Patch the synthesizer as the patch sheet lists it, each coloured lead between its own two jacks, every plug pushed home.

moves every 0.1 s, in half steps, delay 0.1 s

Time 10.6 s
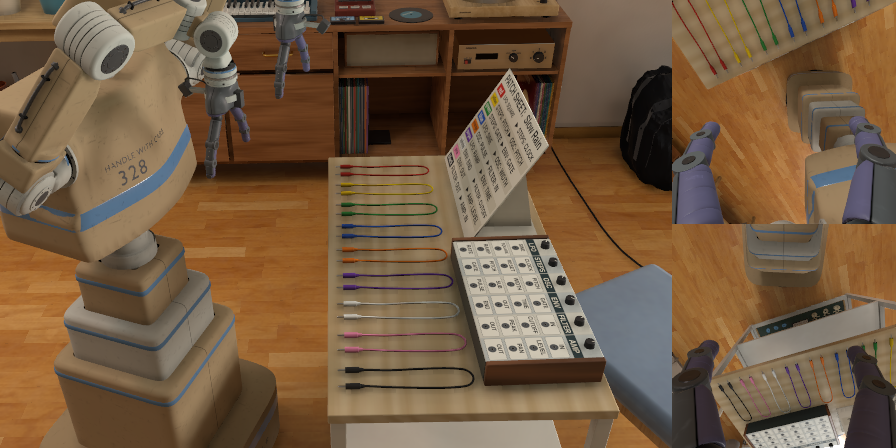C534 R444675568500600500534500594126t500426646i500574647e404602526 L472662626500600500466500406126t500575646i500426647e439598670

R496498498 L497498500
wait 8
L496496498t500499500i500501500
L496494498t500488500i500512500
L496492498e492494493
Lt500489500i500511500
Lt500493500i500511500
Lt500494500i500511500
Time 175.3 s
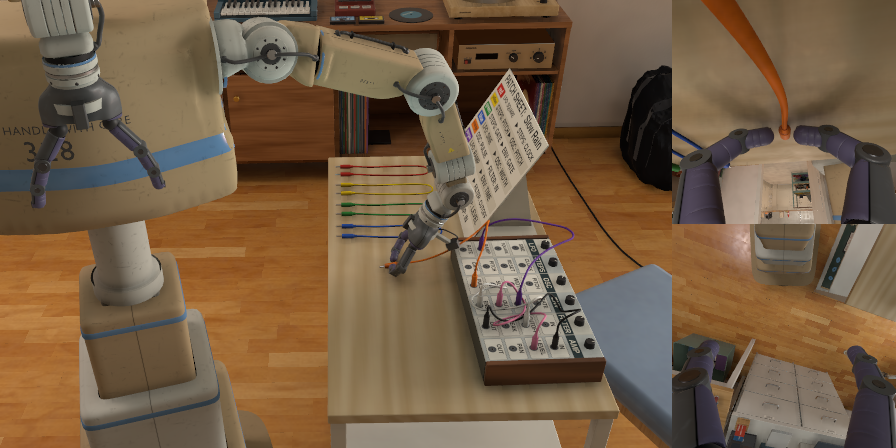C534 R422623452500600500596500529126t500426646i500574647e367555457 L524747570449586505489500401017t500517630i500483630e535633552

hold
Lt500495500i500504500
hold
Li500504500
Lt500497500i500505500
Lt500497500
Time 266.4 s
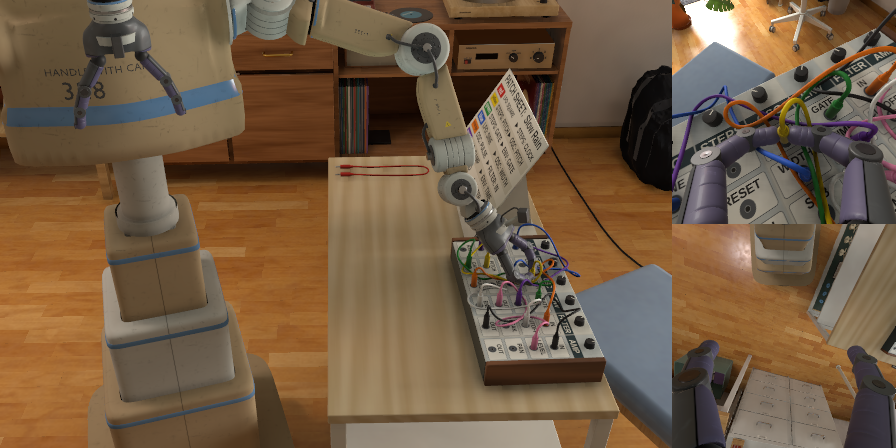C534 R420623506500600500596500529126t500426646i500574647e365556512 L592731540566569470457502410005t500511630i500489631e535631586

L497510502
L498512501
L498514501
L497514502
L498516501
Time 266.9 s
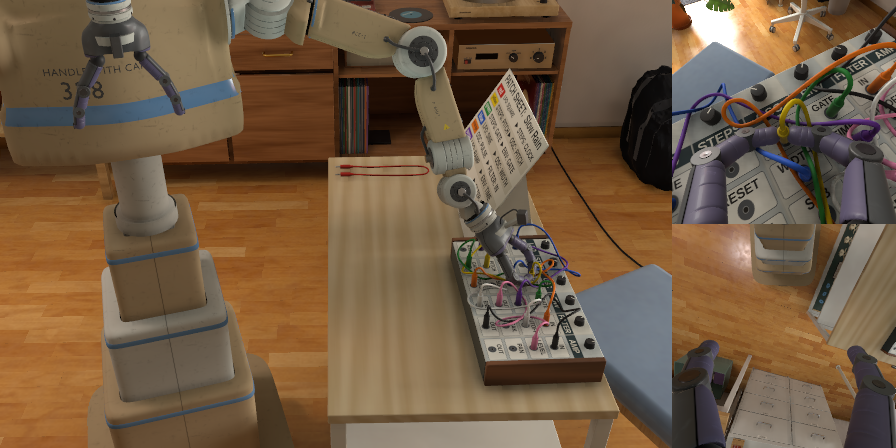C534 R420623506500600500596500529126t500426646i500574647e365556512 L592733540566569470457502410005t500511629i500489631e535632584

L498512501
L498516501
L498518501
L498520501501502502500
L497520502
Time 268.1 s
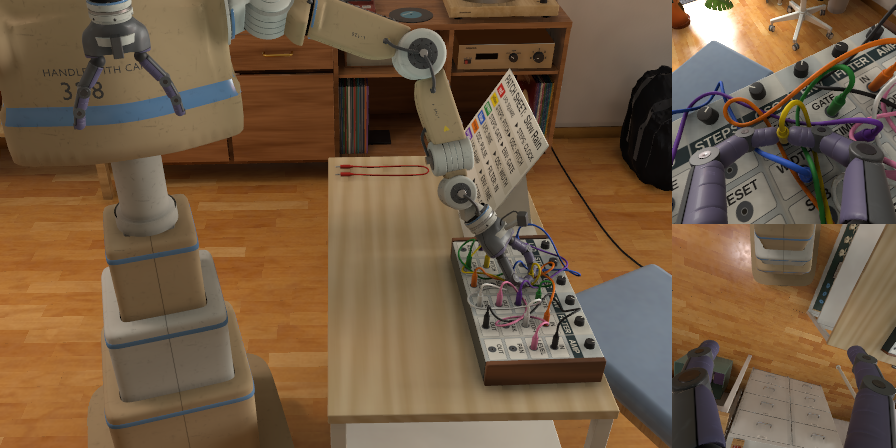C534 R420623506500600500596500529126t500426646i500574647e365556512 L592733540565570470457502410005t500511629i500489630e535632585

Lt500507502i500493501
Lt500506502i500493502
Lt500505501i500494501
Lt500503501i500496501
hold
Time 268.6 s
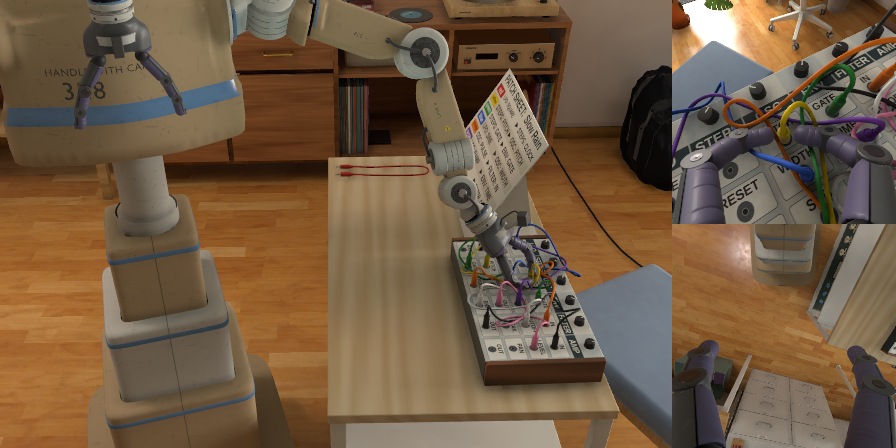C534 R420623506500600500596500529126t500426646i500574647e365556512 L592733540565570470457502410019t500518630i500482631e535632585

hold
Li500500501
L498496501t500505500i500496500
L498480501t500518500i500482501
L497462500500500503500t500521500i500480500
L497444500501498504500t500519500i500481500
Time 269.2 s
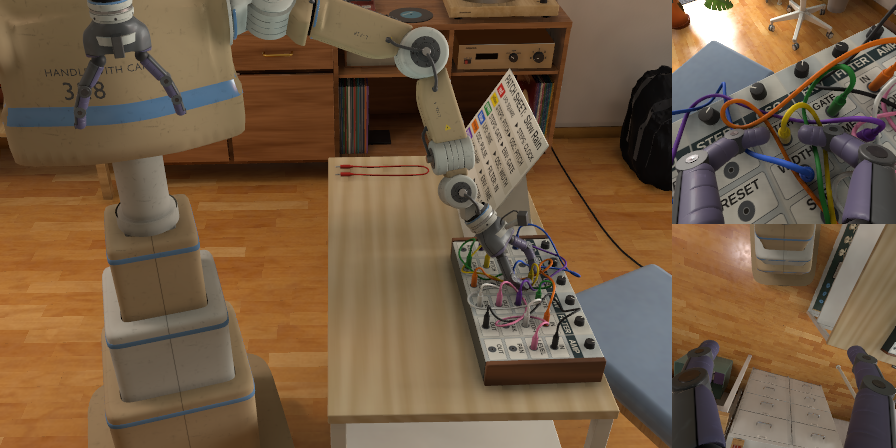C534 R420623506500600500596500529126t500426646i500574647e365556512 L592731540565570470457502410039t500528631i500473632e536629587

L498434501502498506500t500512500i500491500
L494430505502498509500t500506500i500502500
L485434510502496512500t500502501i500506501
L460442524504494517500t500498501i500506500
L431454542506492526500t500496501
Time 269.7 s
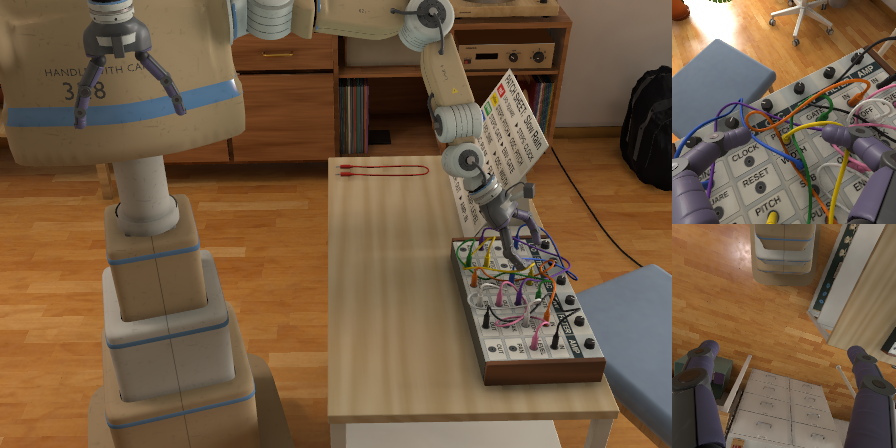C534 R420623506500600500596500529126t500426646i500574647e365556512 L590715542560576473459500409062t500543631i500464632e537617599

L411466556506490533500t500492500
L400472564506490536500t500493500i500501500
L396476568509490537500
L393480571510490538500e481484553
L396486568508488539500t500499500e479492547
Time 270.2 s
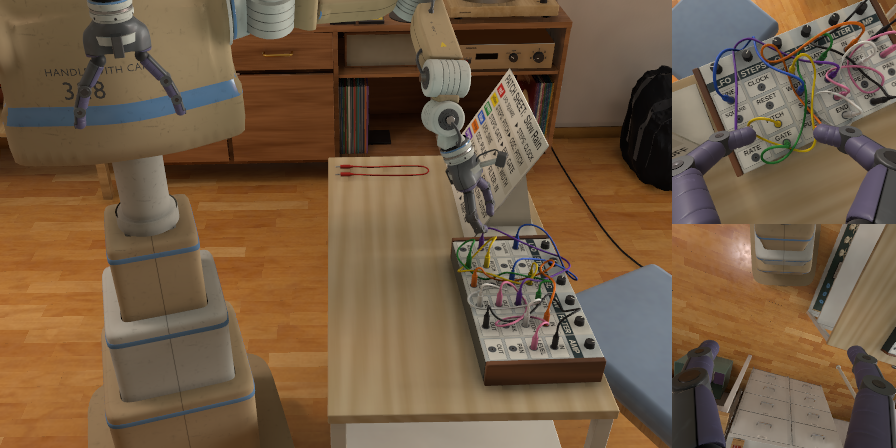C534 R420623506500600500596500529126t500426646i500574647e365556512 L564707558536592482468494405051t500534631i500467632e532609616

L396490568508488539500
L394496569508490539500
L393504571510490541500t500497499i500504499
L394520569511488542500t500488499i500512499
L400536564509486544500e493504513
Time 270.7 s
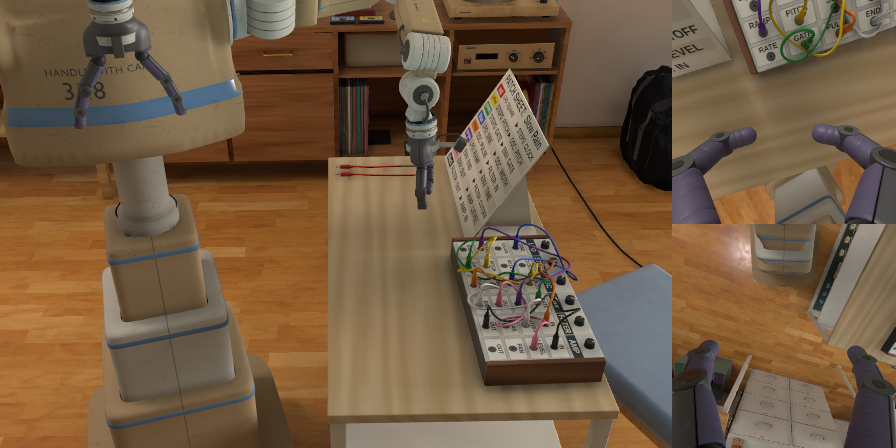C534 R420623506500600500596500529126t500426646i500574647e365556512 L536707576503600491480492402047t500532631i500469632e527606627

L407556559511486545500i500512499
L417572556509488544500t500496499i500506499
L424578566508490542500i500505500
L436570577507490538500t500499500i500503500e530518445
L449554597507490531500t500498500e527514445
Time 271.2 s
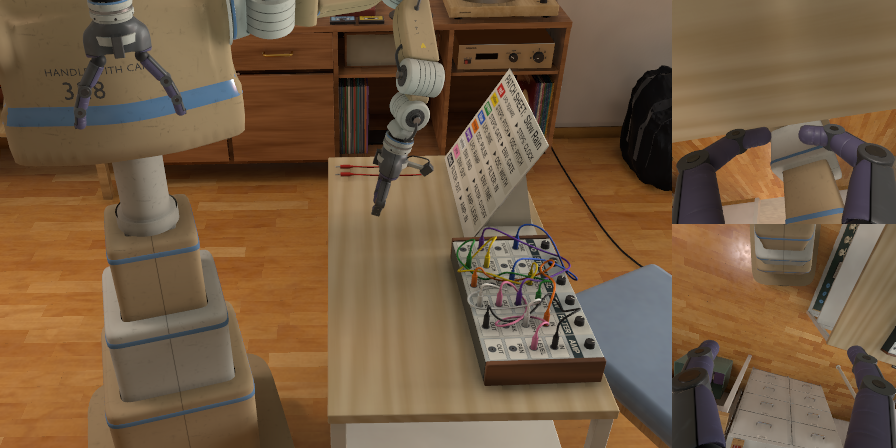C534 R420623506500600500596500529126t500426646i500574647e365556512 L512725593465594498494495400023t500521630i500482631e532610618

L462536612503492523500t500497500e519516459
L471522623501494517500t500498499i500505498e510522471
L479510624502496512500t500498500i500501500
L485506622502498509500t500498499i500505498e502546480
L487506621502498509500t500499501i500498501e496566488
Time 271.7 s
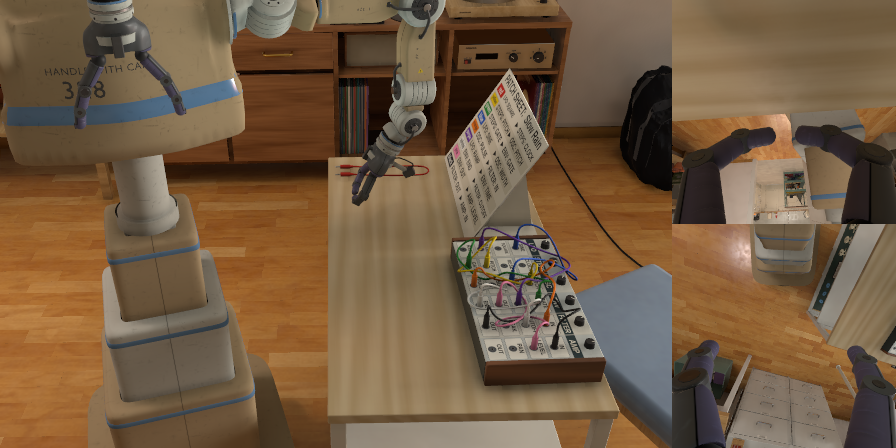C534 R420623506500600500596500529126t500426646i500574647e365556511 L503733624448585499500498400016t500518630i500485630e534618610

L487504605502498509500e486568514
L484502595502496509500e475560533
L486500578
L488498553501498502500
L493498526
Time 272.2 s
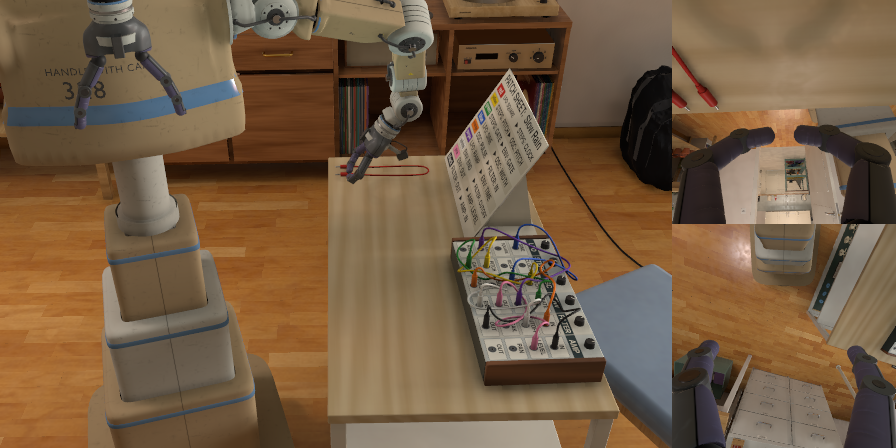C534 R420623506500600500596500529126t500426646i500574647e365556511 L501735648442581499502500400017t500517630i500484631e529631615

L496498508500500500500
hold
L498496501
hold
B493502500
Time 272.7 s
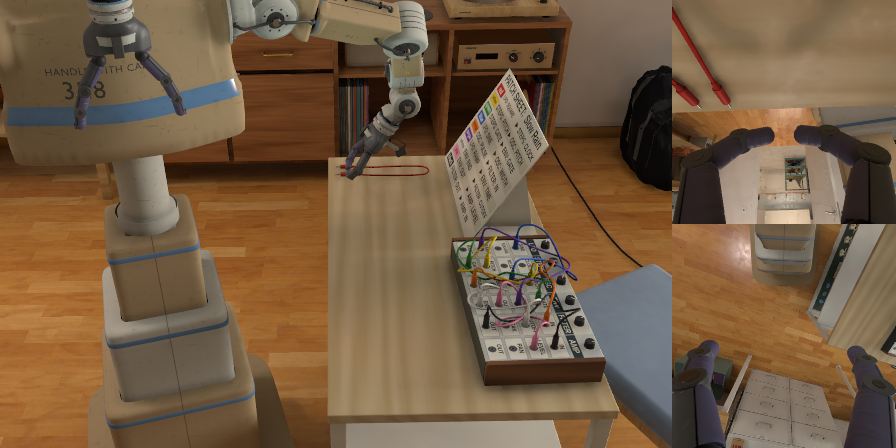C534 R420623506500600500596500529126t500426646i500574647e365556511 L500735650442581498502500400017t500517630i500484631e529632616

B479506500
B466509500
B462510500
B467508500
B482505500
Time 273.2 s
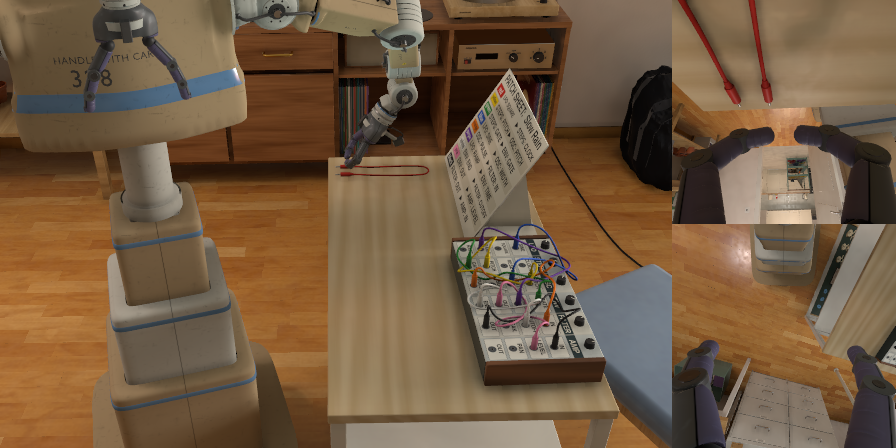C534 R419623524500600499596500529126t500426646i500574647e364556528 L500735667442581498502499400017t500517630i500484631e528632632

hold
hold
hold
hold
hold
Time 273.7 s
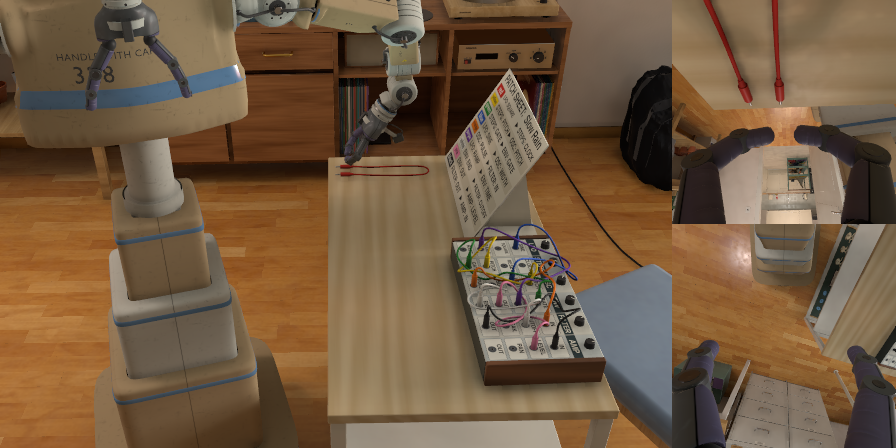C534 R419623523500600500596500529126t500426646i500574647e364556529 L500734667442581499502500400017t500517630i500484631e528632633

hold
hold
hold
hold
L497514500499500506500
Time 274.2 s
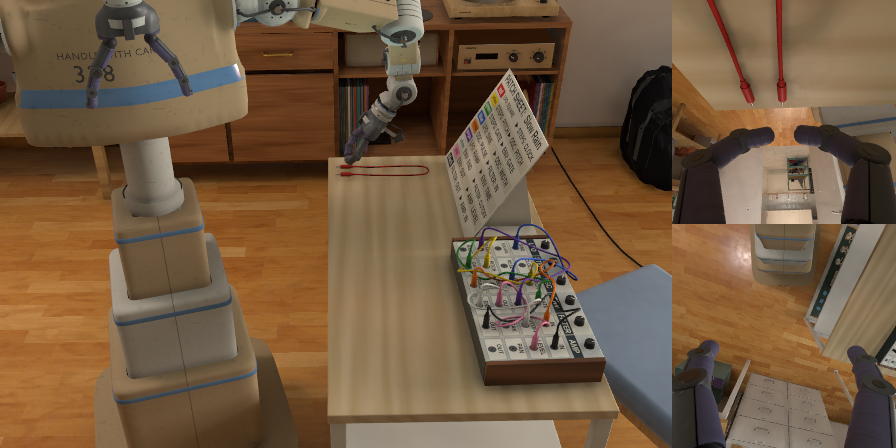C534 R419623523500600500596500529126t500426646i500574647e364556529 L500734667442581499502500400017t500517630i500484631e528632633

L497534500498500514500
L496548501499502518500
L496548501501502520500
L496534495501500514500
L500518490
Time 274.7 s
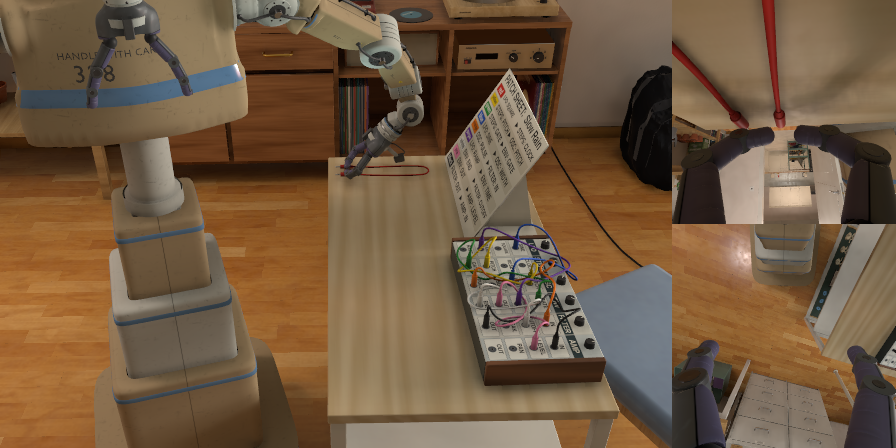C534 R419623523500600500596500529126t500426646i500574647e364556529 L499745667430571499502500400017t500517630i500484631e514650641

L503512485500500500500
L502510486
hold
hold
hold
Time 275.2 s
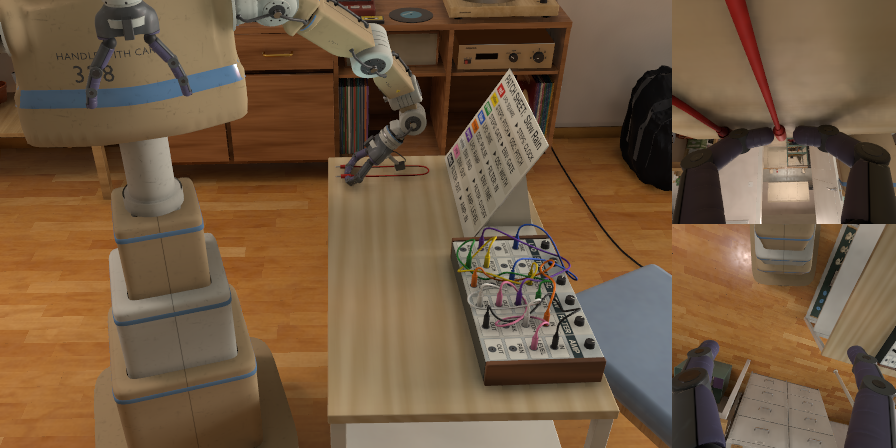C534 R419623523500600500596500529126t500426646i500574647e364556529 L499747664429571499502500400016t500516630i500483630e513652640

Lt500496500i500505500
hold
hold
Lt500497500i500505500
Li500505500
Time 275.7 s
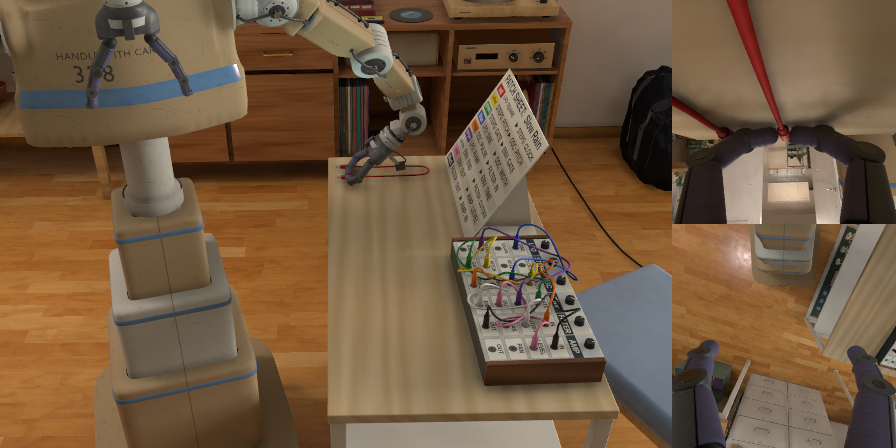C534 R419623523500600500596500529126t500426646i500574647e365556529 L500748664429571499502500400008t500513629i500488630e513652640

Lt500502500i500500501
Lt500495497i500510494
Lt500488492i500520486
Lt500482488i500526479
Li500525480
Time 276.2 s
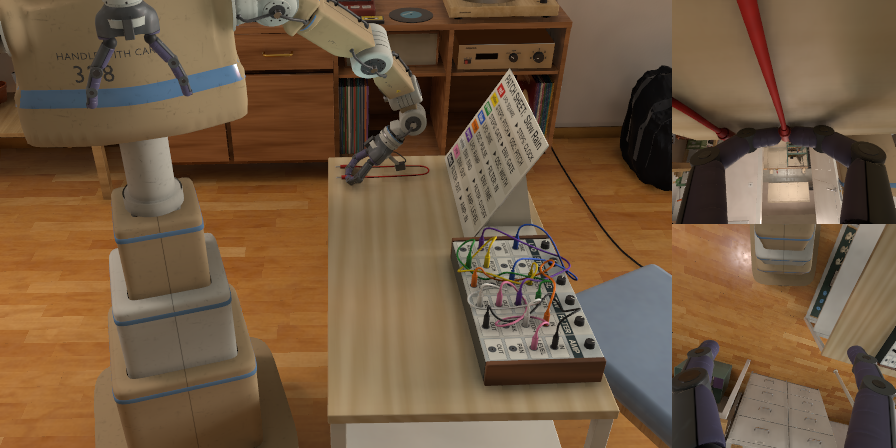C534 R419623523500600500596500529126t500426646i500574647e365556529 L500748664429571499502500400006t500512629i500490629e513652640

Lt500482488i500527480
Lt500482487
Li500527479
hold
L495486497499502493500
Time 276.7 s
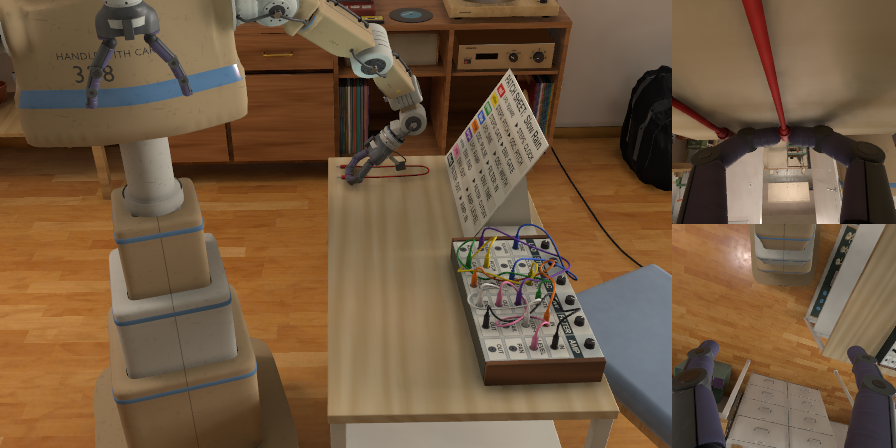C534 R419623523500600500596500529126t500426646i500574647e365556529 L500748664429571499502500400005t500512629i500490630e513652640

L494470489500500484500
L500460472502496480500
L506458457504496479500
L506464437505496481500t500483488i500526480e560406450
L502474406505496483500t500484489i500524483e542400479
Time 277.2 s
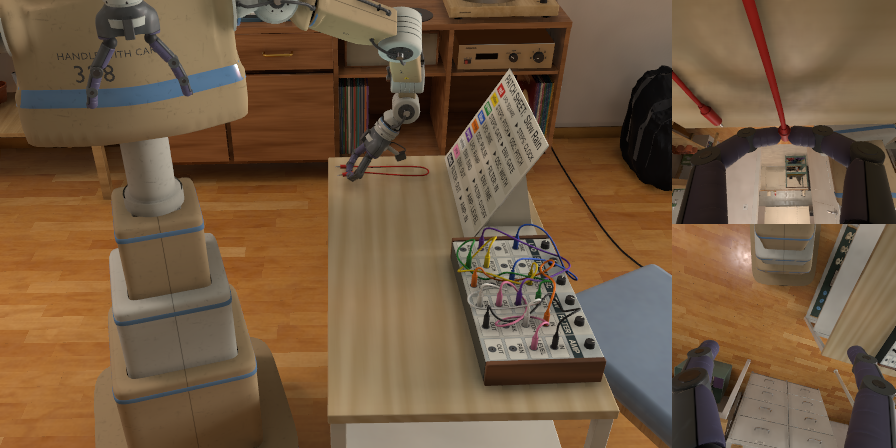C534 R419623523500600500596500529126t500426646i500574647e364556529 L501740655443582499504502400005t500512629i500490630e531633626

L501480379502498486500i500524482e524408498
L503482369502500486500t500483487i500526479
L507482371503500485500
L509484370503498485500t500486490i500522484
L510484374503498485500t500490493i500517489
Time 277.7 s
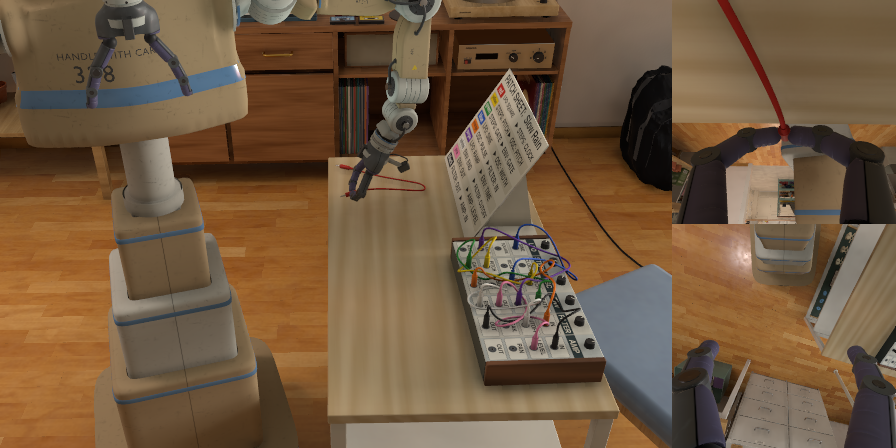C534 R419623523500600500596500529126t500426646i500574647e364556529 L504737621456590500506503400005t500511630i500490630e534616626

L510484374502498483500t500492495i500514492
L508486378502498483500
L507486374503498485500
L508486373503498485500
L508486373503498482500t500491494i500515491
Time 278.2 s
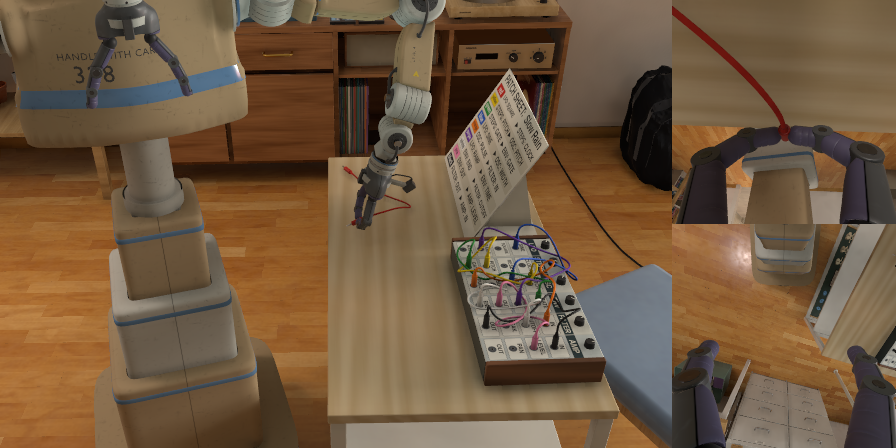C534 R419623523500600500596500529126t500426646i500574647e364556529 L507733586470595502509504400005t500512630i500490630e536621616

L508486376503498482500
L508486373502498483500i500513492
L515482381502498480500
L527474386503496472500
L547464414504496463500t500490493i500516489e483496411
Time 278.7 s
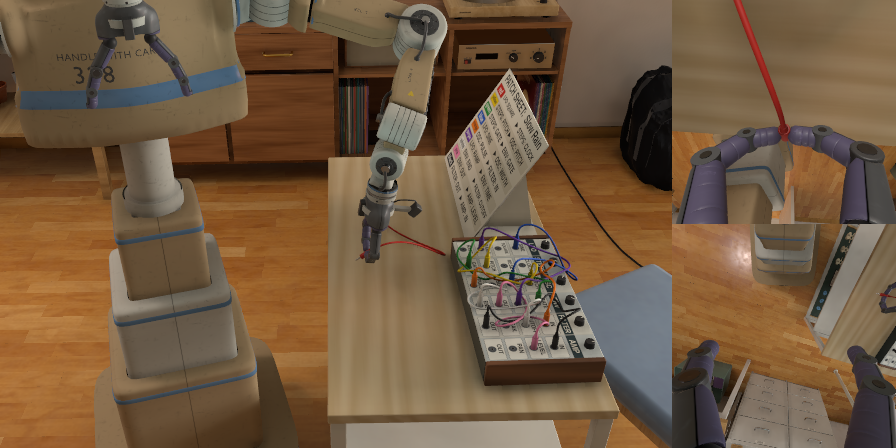C534 R419623523500600500596500529126t500426646i500574647e364556529 L513729553488599504512505401005t500512630i500490630e534628592

L569454468506496457500t500488492i500519487e493478449
L586448518508494453500t500486490i500521484
L586450559508494455500t500484489i500524482
L588454575506496457500t500483487i500526479e514466530
L592458580505496458500t500482486i500527478e511468532
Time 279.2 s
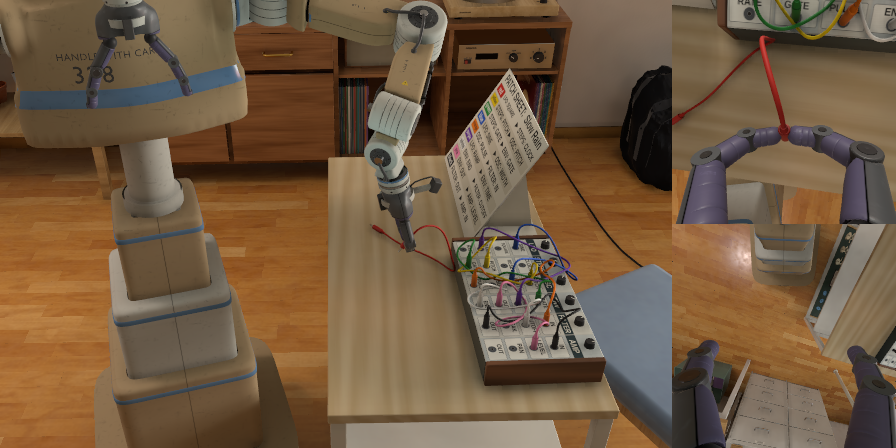C534 R419623523500600500596500529126t500426646i500574647e364556529 L533718555524597509518505402005t500511630i500490630e534623588

L596462569506494459500t500481485i500528477
L602472554507494461500
L614482540507494461500
L619490527507496461500
L611500517507496467500
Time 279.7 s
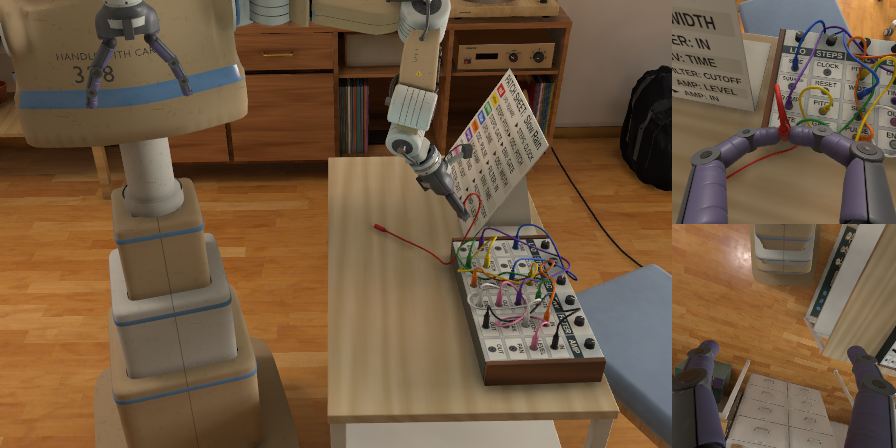C534 R419623523500600500596500529126t500426646i500574647e364556529 L566711570558580516525502403005t500511630i500490630e536619596

L596512511504498473500
L567526507502500480500
L537542504502500486500
L515550503
L502542503
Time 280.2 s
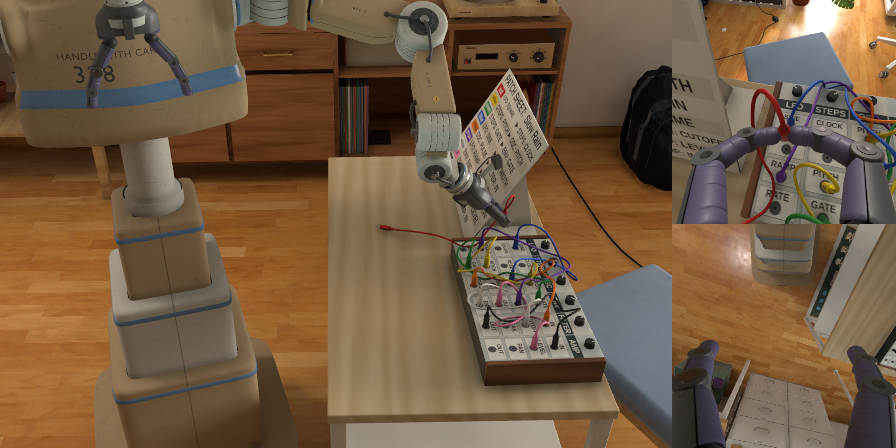C534 R419623523500600500596500529126t500426646i500574647e364556529 L583719571570569520527501404005t500511630i500490630e534626591

L498528504
Lt500482487i500527479
Lt500485490i500523484
Lt500488493i500519488
Lt500490494i500516491
